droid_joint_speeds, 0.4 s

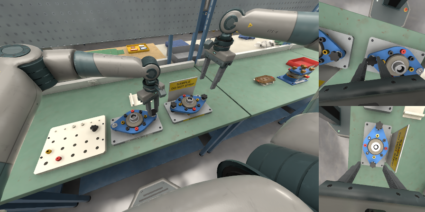R joints 134 67 -124 113 -73 91 -49, 501 -430 193, 0 0 -100, 100 0 0, 84. L joints 99 2 -99 100 98 -79 120, 494 -117 69, 0 0 -100, -40 92 0, 36. Torso joints 676. Base. Camera 130 -29 530, 63 -22 -74, -33 -95 0

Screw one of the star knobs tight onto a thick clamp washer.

[0.00, 0.00, 0.00, 0.00, 0.00, 0.00, 0.00, 0.34, -0.07, 0.00, 0.07, 0.00, -0.06, -0.09, -2.07, 0.79, 0.000, 0.000, 0.000, 0.000]
